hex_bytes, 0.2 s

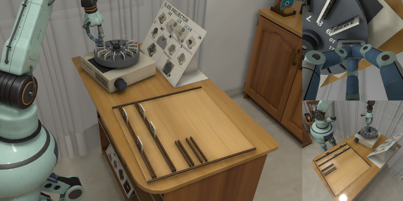R -253 743 1442, 12 99 4, -71 6 70, 0, tips 0 -8 146, 6 2 146, -9 5 146. Base. Camera 918, 0 61 79, 100 0 0

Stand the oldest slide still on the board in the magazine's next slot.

7F97E589975885880EFFF800800800800800800800800800800800800
